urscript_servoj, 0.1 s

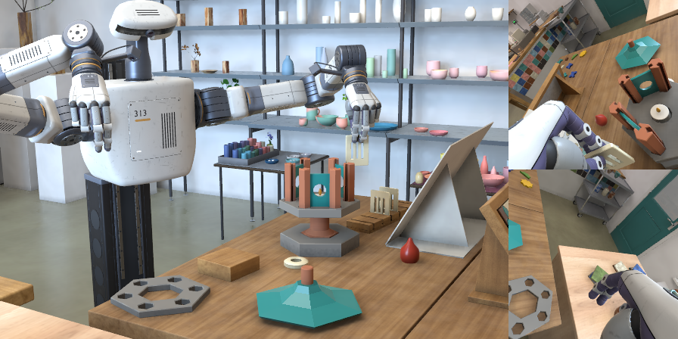R joints 127 69 -91 123 -96 100 -110, 452 -312 320, 0 0 -100, 93 -36 0, 67, tips 15 6 124, 24 88 125, 7 88 126, -10 41 66, -21 39 59. L joints 106 76 -84 104 98 -72 2, 523 355 259, 1 -1 -100, -89 46 -2, 2, tips 14 -36 124, 23 -51 126, 6 -54 125, -10 -43 56, -22 -42 51. Torso joints 611. Base. Camera 1728 -913 547, -77 60 -21, 62 79 -2
servoj([2.2080, 1.2036, -1.5809, 2.1427, -1.6831, 1.7533, -1.9113]) # right
rq_move(76) # right
set_thumb([0.015, 0.006, 0.124]) # right
set_index([0.024, 0.088, 0.125]) # right
set_middle([0.007, 0.088, 0.126]) # right
set_ring([-0.010, 0.041, 0.066]) # right
set_little([-0.021, 0.039, 0.059]) # right
servoj([1.8523, 1.3347, -1.4700, 1.8235, 1.7142, -1.2516, 0.0398]) # left
rq_move(251) # left
set_thumb([0.014, -0.036, 0.124]) # left
set_index([0.023, -0.051, 0.126]) # left
set_middle([0.006, -0.054, 0.125]) # left
set_ring([-0.010, -0.043, 0.056]) # left
set_little([-0.022, -0.042, 0.051]) # left
set_torso([0.611])
set_base([0.000, 0.000, 0.0000])

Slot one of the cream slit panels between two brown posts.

servoj([2.2078, 1.2043, -1.5812, 2.1437, -1.6835, 1.7529, -1.9112]) # right
rq_move(75) # right
set_thumb([0.015, 0.005, 0.124]) # right
set_middle([0.006, 0.088, 0.125]) # right
servoj([1.8995, 1.2817, -1.4559, 1.8490, 1.6004, -1.3170, 0.2964]) # left
rq_move(255) # left
set_thumb([0.017, -0.048, 0.120]) # left
set_index([0.022, -0.049, 0.124]) # left
set_middle([0.006, -0.051, 0.124]) # left
set_little([-0.021, -0.042, 0.051]) # left
